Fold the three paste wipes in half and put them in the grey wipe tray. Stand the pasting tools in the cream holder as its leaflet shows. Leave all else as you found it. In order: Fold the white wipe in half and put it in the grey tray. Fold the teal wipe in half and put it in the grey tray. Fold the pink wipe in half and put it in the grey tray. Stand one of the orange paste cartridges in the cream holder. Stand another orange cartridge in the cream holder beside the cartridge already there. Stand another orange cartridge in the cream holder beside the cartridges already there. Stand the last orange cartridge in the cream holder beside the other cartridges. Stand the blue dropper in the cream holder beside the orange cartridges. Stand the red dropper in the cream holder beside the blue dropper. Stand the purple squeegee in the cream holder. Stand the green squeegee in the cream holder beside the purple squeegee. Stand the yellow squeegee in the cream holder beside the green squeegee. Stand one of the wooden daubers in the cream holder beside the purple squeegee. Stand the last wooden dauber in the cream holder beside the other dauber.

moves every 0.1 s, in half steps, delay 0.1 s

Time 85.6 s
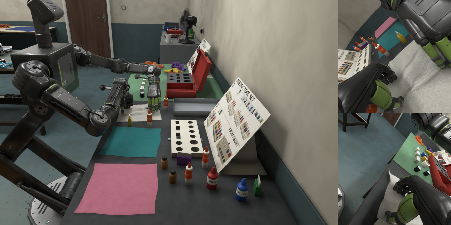C526 R437652568502600501500499600057t515511624i521583625m504583625r488583622l472586609e426621471 L477650571503600498501502600047t515485624i521423625m504423625r488423622l472420609e418606637

Rm500501500r500501499
hold
L498502498t500501500
Rt501500501 Lt501500500
R498504498 L498502498
Rr500500501 Lt501500500
L498502498t502500500
L498504498
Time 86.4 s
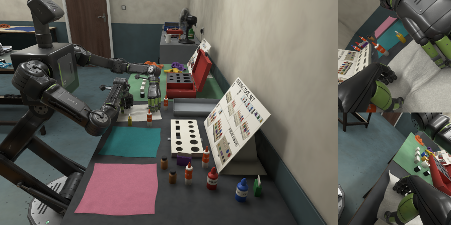C526 R437652568502600500500499600058t515511624i521583625m504583625r488584621l472586609e427621471 L477651571503600499501501600047t514485624i521423625m504423625r488423622l472420609e418606637

Rm500501501 Lt502501501
Rt501499501 Lt500500501
L498500498t500499500
R498504496 L498502498
L500504498t499499499
R498504498t500498499 L500504498
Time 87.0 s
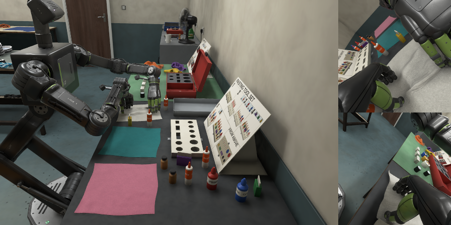C526 R437651568502600500500500600057t515512625i521583625m504583626r488584622l472586609e427621471 L477652571503600498501502600047t516485624i521423625m504423625r488423622l472420609e417607637

Rm500501500 Lt499499500
hold
Rt500498500
hold
Lt499498500
Rt500498500
Lt498498500
Rt500497500m500502500
hold
R498504496 L498502498500500500500
Rt501500500i500498500m500499500r500498500l500498500 Lt498496500i500502500m500501500r500501500l500501500
Rt500506500i500496500r500494500l500494500 Lt500494500i500503500m500502500r500506500l500506500
